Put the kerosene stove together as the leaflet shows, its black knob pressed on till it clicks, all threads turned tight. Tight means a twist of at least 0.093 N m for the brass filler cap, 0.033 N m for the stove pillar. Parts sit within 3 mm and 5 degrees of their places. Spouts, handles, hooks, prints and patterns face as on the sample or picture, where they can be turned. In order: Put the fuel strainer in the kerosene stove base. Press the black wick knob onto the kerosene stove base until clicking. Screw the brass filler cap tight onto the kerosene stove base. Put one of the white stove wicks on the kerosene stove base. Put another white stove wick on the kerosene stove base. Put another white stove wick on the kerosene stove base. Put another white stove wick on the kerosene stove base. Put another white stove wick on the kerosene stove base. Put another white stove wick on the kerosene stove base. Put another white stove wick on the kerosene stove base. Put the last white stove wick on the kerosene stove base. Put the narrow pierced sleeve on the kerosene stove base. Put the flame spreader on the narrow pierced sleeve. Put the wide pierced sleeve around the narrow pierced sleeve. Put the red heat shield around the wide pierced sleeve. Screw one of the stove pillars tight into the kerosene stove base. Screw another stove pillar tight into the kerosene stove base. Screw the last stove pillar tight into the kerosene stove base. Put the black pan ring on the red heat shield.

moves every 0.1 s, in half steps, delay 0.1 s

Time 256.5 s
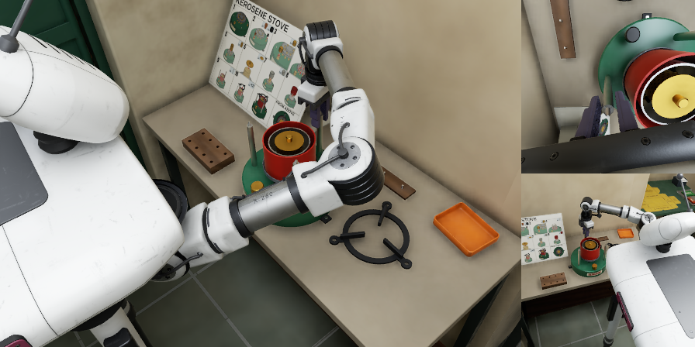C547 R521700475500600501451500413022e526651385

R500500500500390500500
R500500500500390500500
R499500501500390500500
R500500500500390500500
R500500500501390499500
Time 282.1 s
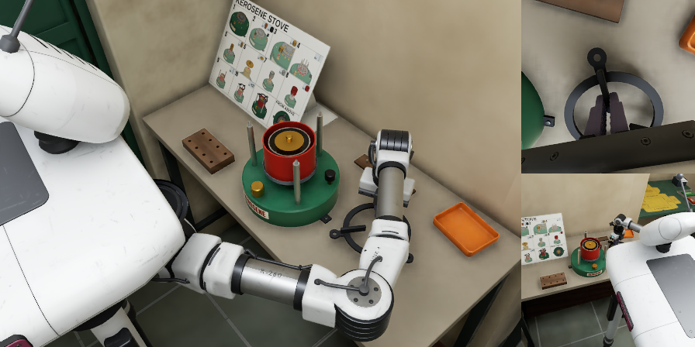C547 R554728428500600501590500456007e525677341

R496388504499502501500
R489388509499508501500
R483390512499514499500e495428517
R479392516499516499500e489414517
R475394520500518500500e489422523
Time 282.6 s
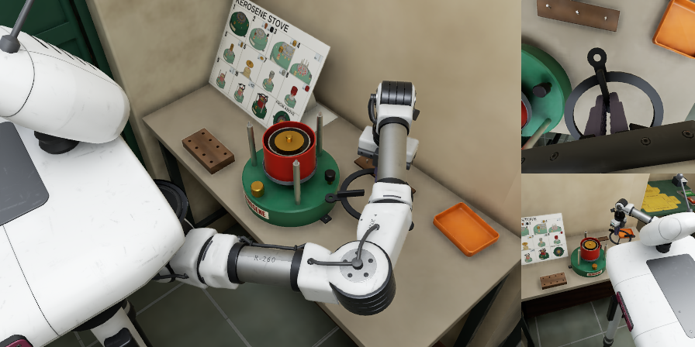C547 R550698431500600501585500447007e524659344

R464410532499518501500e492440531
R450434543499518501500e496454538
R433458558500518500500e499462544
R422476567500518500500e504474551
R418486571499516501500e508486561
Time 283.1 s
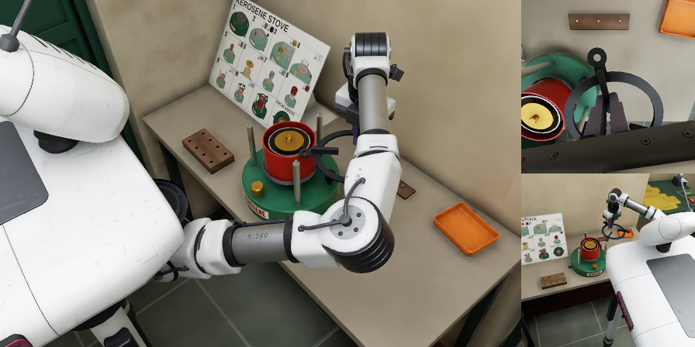C547 R533685446500600501574501432007e523647355

R418488571499516501500e505486566
R416488569499518501500
R418488568499518501500
R430490558499514501500
R446494548500510500500
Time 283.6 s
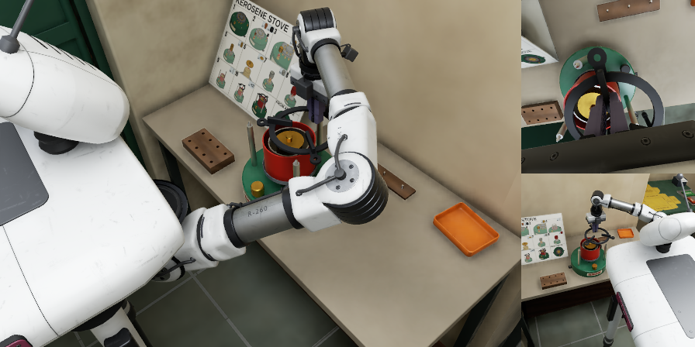C547 R512683463500600501563500422007e523641373

R468504527500506500500
R483512512
R496510501
hold
R500496500
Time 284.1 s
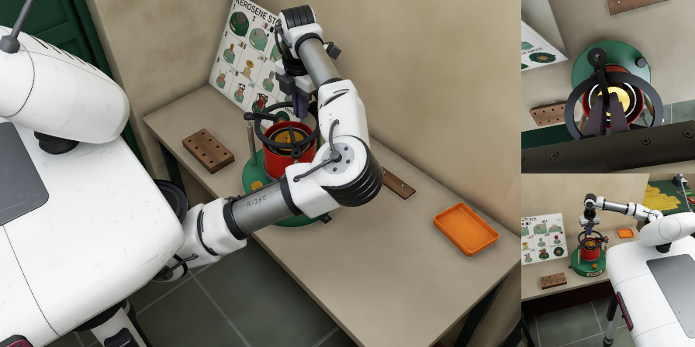C547 R509686466501600501561500421007e522640376

hold
R500498500
R499506499497502503500
R499514499
R500516500
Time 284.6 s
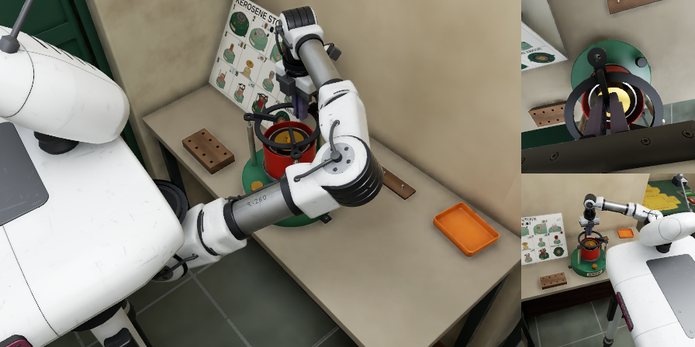C547 R509688466500600500560500420007e523641377

R501512499
R499510499
R499510499
R499510499
R499512499500500500515
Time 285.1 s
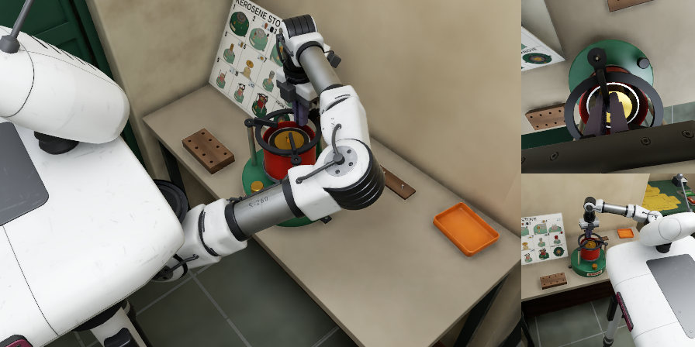C547 R509692466500600500560500420007e524643377

hold
hold
hold
hold
hold
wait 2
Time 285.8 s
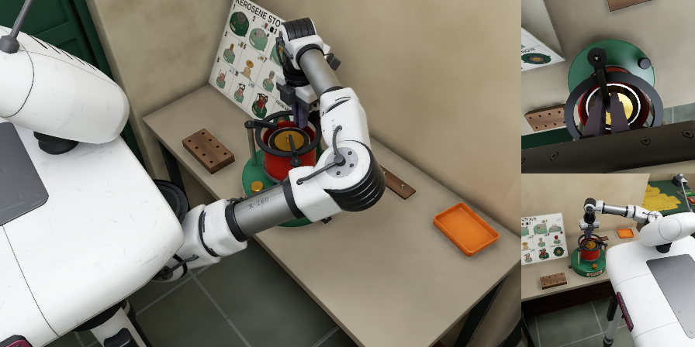C547 R509693466500600500560500420022e524643377

hold
hold
R500486500
R500470500500500500540
R500446500500500500540e496490504
R499430496500500500540e502502507
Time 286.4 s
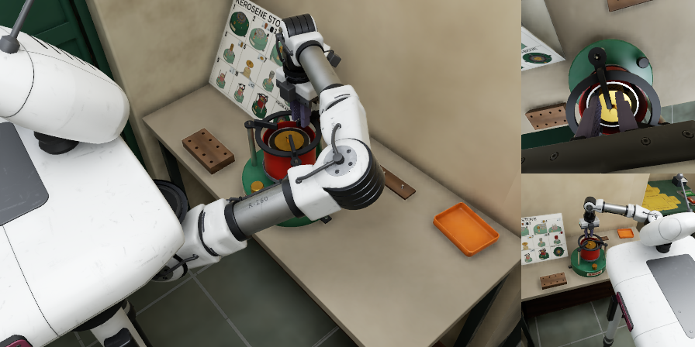C547 R509686466500600500560500420022e523641377

R495440476500500500540e501502490
R492458453500500500540
R486470425500500500540
R480476406500500500540
R478480401499500501540
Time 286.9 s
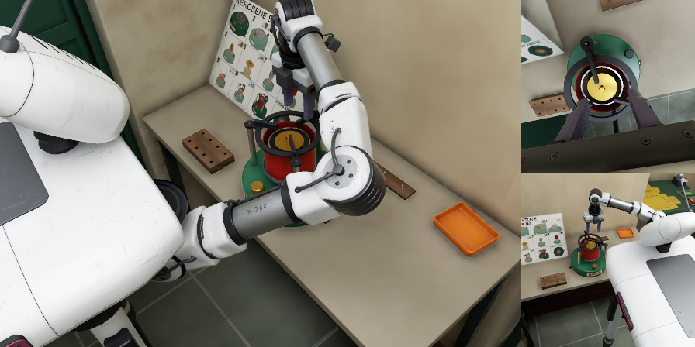C547 R505674451500600501561500420078e522640364

R481482410499500501532
R486488434
R492494459e487494459
R497498480e490490479
hold
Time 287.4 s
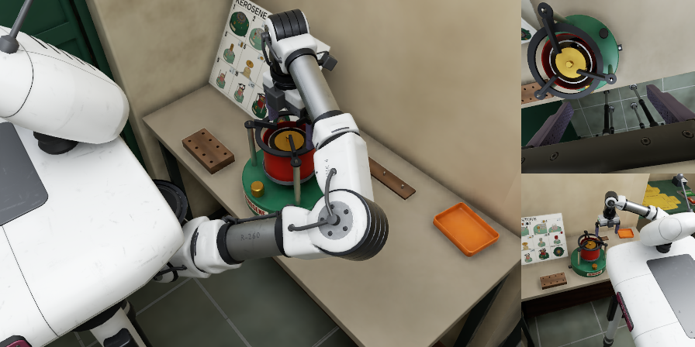C547 R502672435500600500561500420110e519640350

hold
hold
hold
hold
hold
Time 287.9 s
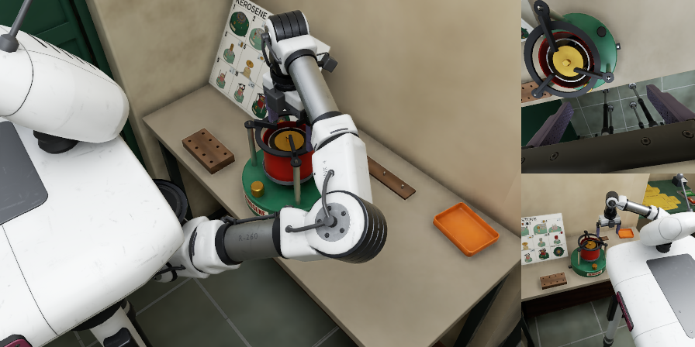C547 R502672435500600500561500420110e519640350

hold
hold
hold
hold
hold
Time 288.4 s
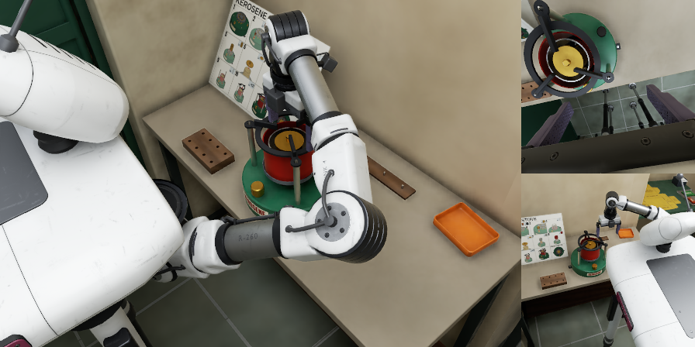C547 R502672435500600500561500420110e519640350

done
